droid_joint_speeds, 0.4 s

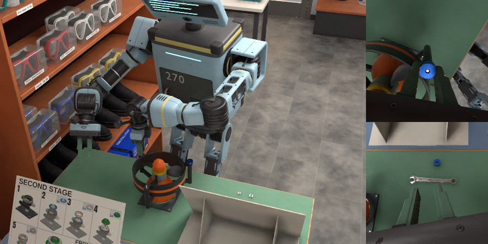R joints 50 31 -34 102 -138 81 13, 562 -187 201, 53 27 -81, 44 -90 0, 24. L joints 93 8 -97 92 85 -83 -165, 396 -32 170, 0 0 -100, -94 -35 0, 24. Torso joints 512. Base. Camera 1529 845 1259, -71 -43 -56, -51 86 -1

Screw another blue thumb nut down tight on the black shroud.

[0.00, 0.00, 0.00, 0.00, 0.00, 0.00, 0.00, 0.78, 0.00, 0.00, 0.00, 0.00, 0.00, 0.00, 0.03, 0.65, 0.000, 0.000, 0.000, 0.000]
